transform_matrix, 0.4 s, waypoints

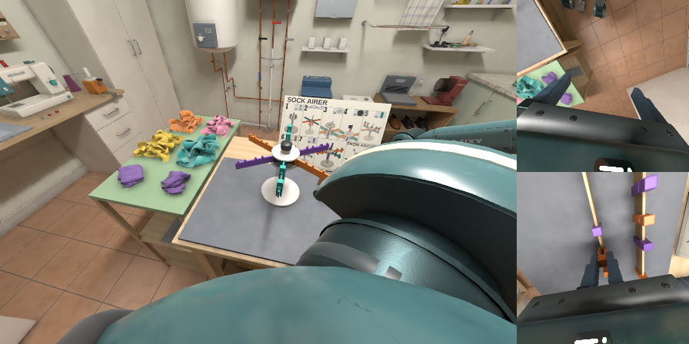R 108 -580 88, 0 0 -100, 59 -80 0, 15. L 387 228 506, 0 0 -100, 0 100 0, 110. Base. Head -42 44. Camera 91 -55 544, 53 -48 -70, -67 -74 0
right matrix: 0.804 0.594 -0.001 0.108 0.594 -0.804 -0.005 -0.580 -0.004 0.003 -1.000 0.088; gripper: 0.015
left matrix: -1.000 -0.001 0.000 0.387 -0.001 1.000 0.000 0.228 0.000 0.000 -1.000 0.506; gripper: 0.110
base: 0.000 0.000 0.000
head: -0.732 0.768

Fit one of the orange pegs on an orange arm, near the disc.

right matrix: 0.851 0.525 -0.006 0.157 0.525 -0.851 -0.001 -0.556 -0.006 -0.002 -1.000 0.179; gripper: 0.000
head: -0.729 0.767
